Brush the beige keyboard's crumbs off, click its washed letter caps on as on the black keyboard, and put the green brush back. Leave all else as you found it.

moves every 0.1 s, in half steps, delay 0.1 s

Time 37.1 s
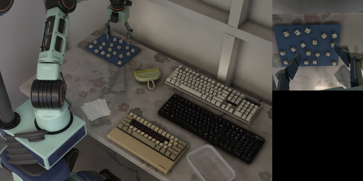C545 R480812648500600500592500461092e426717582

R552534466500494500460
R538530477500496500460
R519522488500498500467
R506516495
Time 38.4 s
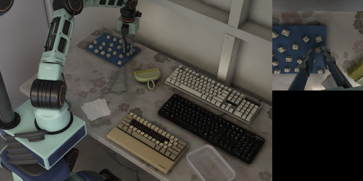C545 R490822641500600500593500462023e432719583

R500508500
hold
hold
R502500499500500500477
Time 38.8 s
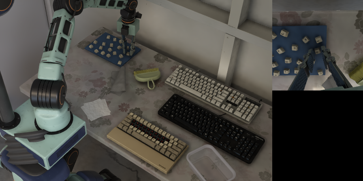C545 R490823641500600500592500461023e432720583

hold
R500500500
hold
hold
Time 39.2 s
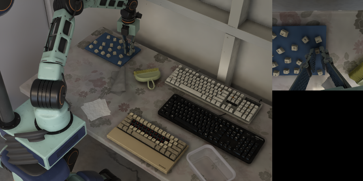C545 R490823641500600500592500461014e432720583

hold
hold
hold
R500496500
R500490500
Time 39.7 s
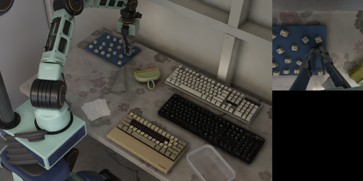C545 R490823641500600500592500462013e432720583

R500482497500502500500
R501476492500506500500
R501472472500514500500
R503468450500524500500
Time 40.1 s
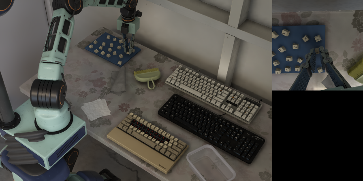C545 R490820640500600500591500460013e432718582

R507470422498538501500e476452471
R507476400498550501500e472450466
R506486385498556501500e474448462
R507492380497558500500e480454463
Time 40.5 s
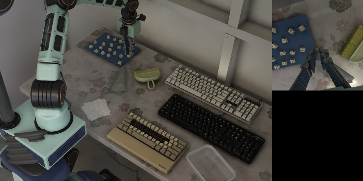C545 R491814624500600501577501436013e427707575

R509498376497562500500e482460463
R508500377497560500500e488468467
R508500377498560501500e492470469
R509500376498562501500
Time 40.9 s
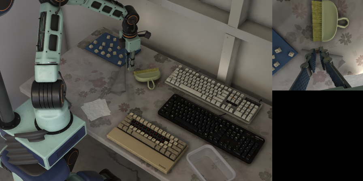C545 R493813597500600501541501409013e423697567

R509500378497560500500
R509500378496560501500
R509500378498560501500
R510502377498560501500e514490485
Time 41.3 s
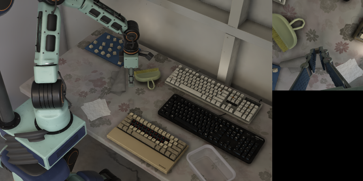C545 R494813570500600501495501400013e424691560

R509504378497556500500
R508510381497550500500
R510516393497540500500
R508520411497530500500
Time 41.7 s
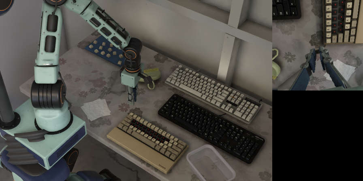C545 R496814543500600501454501411013e429689555

R505516436497518500500
R504510462498510501500
R501506484
hold
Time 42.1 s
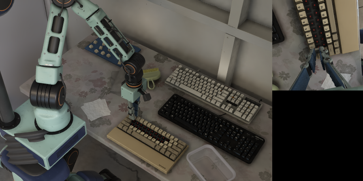C545 R497817528500600500440500420013e436689553

R500500500499500498500
hold
hold
R502502499
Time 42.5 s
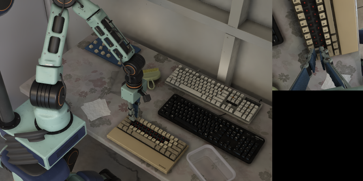C545 R497818528500600500440500420013e436689554

R502504499
R502506499
R502510499
R502510499
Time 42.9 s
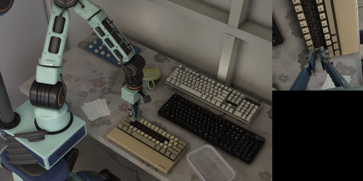C545 R497819527500600500440500420013e437689554

R502506499500500500510
R500504500500500500507
hold
hold
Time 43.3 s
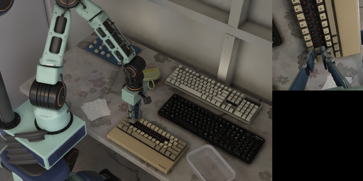C545 R498820527500600500440500420020e439690554

hold
R497494500e495500504
R497490500500500500480e493498500
Re496500498
hold
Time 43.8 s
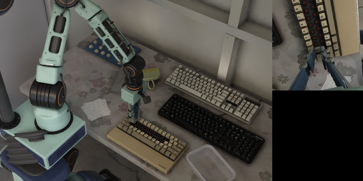C545 R497819527500600500440500420019e438690554

hold
hold
R500508500
R500516500
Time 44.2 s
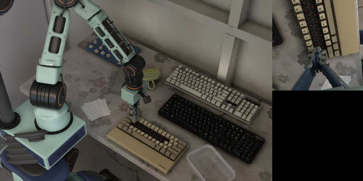C545 R497819527500600500440500420000e438690554

R502518499
R500516500
R500516500
hold
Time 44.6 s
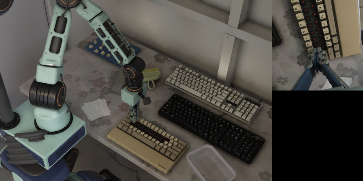C545 R497821527500600500440500420000e440691555

hold
R500508500
R500500503
R498486511500498500500
R499470528500496500517
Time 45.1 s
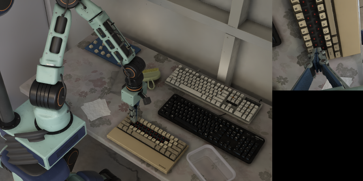C545 R497821527500600500440500420000e439691555

R496466555500492500500
R493470580500486500500e450502517
R491480604500482500500e450510527
R490490620501480502500e457518530
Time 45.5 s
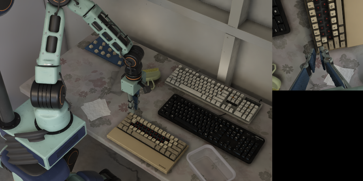C545 R497814539500600500445500416021e429689556

R490496627501480502500e466522531
R490500630500480500500
R489502628502480499500
R492500629503478500500
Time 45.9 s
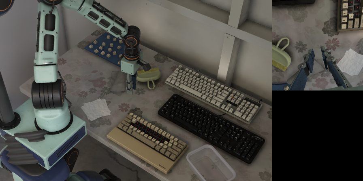C545 R494813567500600499459499409023e421694564

R490500630503478500500
R492502629503480500500e492540539
R492500629503480500500
R491500632503478500500
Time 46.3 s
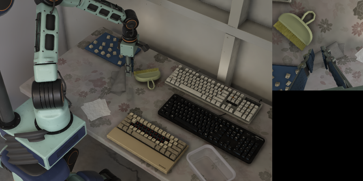C545 R492813595500600499474499404023e418702572

R490500630503480500500
R492502629502480499500
R494510625502480499500
R492518623503482500500e530568540
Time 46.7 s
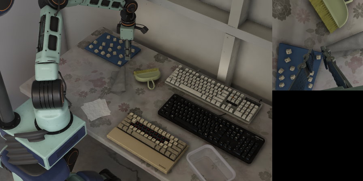C545 R490813624500600499489499401023e420713580

R494526609503486500500e532572536
R497530590503490500500e533566528
R500526563
R502518539504498499500
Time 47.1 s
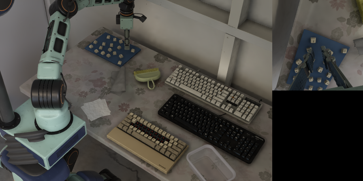C545 R488818648500600498501498400023e427729588

R502508516
R502502506503500500500
hold
hold
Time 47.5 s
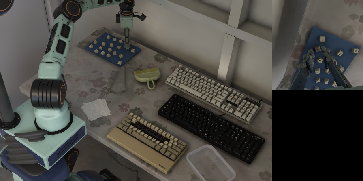C545 R488820653500600500502500400023e430733590

R499502498500498500500
R499506498500496500500
R502510499500494500500
R502512499
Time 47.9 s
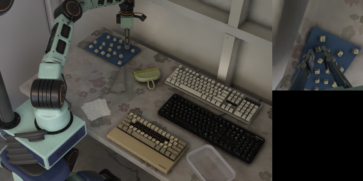C545 R488821653500600500503500400023e430733590

R502510499
R500508500
hold
hold
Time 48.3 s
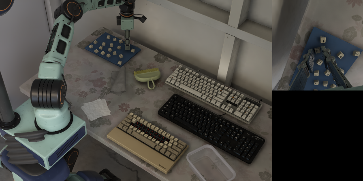C545 R488823653500600500505500400023e430734590

R500500500500500500477
hold
hold
hold
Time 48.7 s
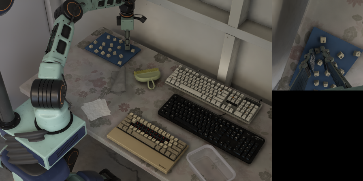C545 R488823653500600500505500400014e430734590

hold
hold
hold
hold
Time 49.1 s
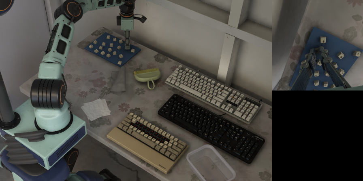C545 R488823653500600500505500400013e430734590

R500496500
R500490500
R500482497
R502476489500498500500
R503470470500492500500
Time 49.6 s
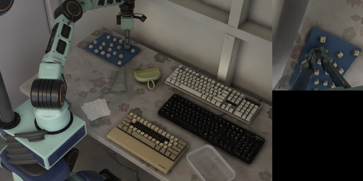C545 R488821653500600500505500400013e430733590

R504466449500488500500
R508470421500484500500
R512478399500480500500e472430466
R511486384498476501500e476432461
